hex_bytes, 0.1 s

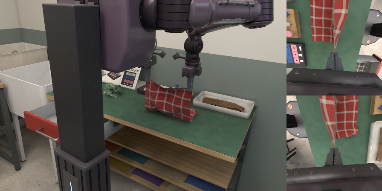R 234 389 1049, 3 100 5, 55 -6 83, 2. L 32 390 1184, 3 100 5, -56 6 -83, 2. Base. Camera 1404, 1 38 92, 100 -2 0

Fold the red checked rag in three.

7FA78284A7B77F2802FAF7FA8738458337FA803FFF800800800
